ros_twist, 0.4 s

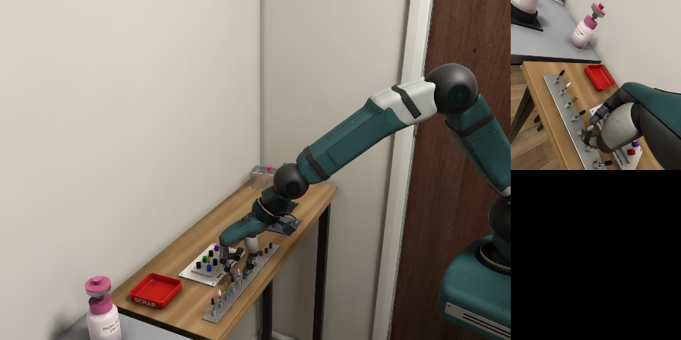R 493 422 42, 0 0 -100, 73 68 0, 6, tips 15 32 124, 16 62 125, 7 43 74. Camera -141 1071 661, 62 -69 -39, -74 -67 0

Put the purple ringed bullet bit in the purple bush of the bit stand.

twist: {linear: {x: -0.001, y: -0.001, z: 0.000}, angular: {x: 0.00, y: 0.00, z: 0.00}}
gripper: {position: 0.000}
thumb: {thumb_x: 0.000, thumb_y: 0.007, thumb_z: 0.000}
index: {index_x: 0.000, index_y: -0.007, index_z: 0.000}
middle: {middle_x: -0.002, middle_y: 0.000, middle_z: 0.001}
